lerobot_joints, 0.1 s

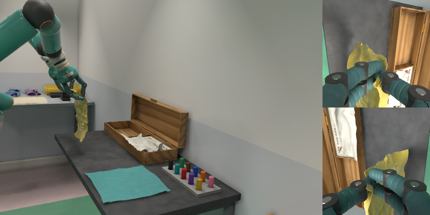R joints 143 57 -109 122 -91 61 93, 466 -76 277, 50 2 -86, -87 0 -50, 0, tips 0 -9 144, 12 -1 145, -12 0 146. L joints 145 67 -116 127 -93 59 87, 465 139 274, 50 -1 -87, 87 -1 50, 0, tips 0 5 146, 12 0 146, -12 -2 147. Torso joints 462. Base. Camera 143 -1377 508, 49 85 -19, 87 -48 6
{"right_j1.pos": 142.8, "right_j2.pos": 56.6, "right_j3.pos": -109.4, "right_j4.pos": 122.1, "right_j5.pos": -90.8, "right_j6.pos": 61.2, "right_j7.pos": 93.4, "right_grip.pos": 0, "right_thumb_x.pos": 0.0, "right_thumb_y.pos": -8.6, "right_thumb_z.pos": 144.3, "right_index_x.pos": 11.5, "right_index_y.pos": -1.3, "right_index_z.pos": 145.3, "right_middle_x.pos": -11.5, "right_middle_y.pos": 0.4, "right_middle_z.pos": 145.9, "left_j1.pos": 144.9, "left_j2.pos": 66.7, "left_j3.pos": -115.8, "left_j4.pos": 127.2, "left_j5.pos": -92.7, "left_j6.pos": 58.8, "left_j7.pos": 87.3, "left_grip.pos": 0, "left_thumb_x.pos": 0.0, "left_thumb_y.pos": 5.0, "left_thumb_z.pos": 145.8, "left_index_x.pos": 11.5, "left_index_y.pos": -0.5, "left_index_z.pos": 146.0, "left_middle_x.pos": -11.5, "left_middle_y.pos": -2.4, "left_middle_z.pos": 147.4, "t1.pos": 461.7, "forward.pos": 0.0, "left.pos": 0.0, "turn_left.pos": 0.0}

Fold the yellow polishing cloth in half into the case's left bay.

{"right_j1.pos": 143.1, "right_j2.pos": 56.5, "right_j3.pos": -108.8, "right_j4.pos": 120.4, "right_j5.pos": -88.8, "right_j6.pos": 62.4, "right_j7.pos": 91.4, "right_grip.pos": 0, "right_thumb_x.pos": 0.0, "right_thumb_y.pos": 13.0, "right_thumb_z.pos": 132.0, "right_index_x.pos": 11.5, "right_index_y.pos": -17.9, "right_index_z.pos": 135.6, "right_middle_x.pos": -11.5, "right_middle_y.pos": -16.9, "right_middle_z.pos": 136.4, "left_j1.pos": 145.5, "left_j2.pos": 67.6, "left_j3.pos": -115.7, "left_j4.pos": 125.9, "left_j5.pos": -90.8, "left_j6.pos": 60.4, "left_j7.pos": 84.6, "left_grip.pos": 0, "left_thumb_x.pos": 0.0, "left_thumb_y.pos": -21.0, "left_thumb_z.pos": 129.7, "left_index_x.pos": 11.5, "left_index_y.pos": 18.0, "left_index_z.pos": 135.5, "left_middle_x.pos": -11.5, "left_middle_y.pos": 20.0, "left_middle_z.pos": 135.0, "t1.pos": 461.6, "forward.pos": 0.0, "left.pos": 0.0, "turn_left.pos": 0.0}
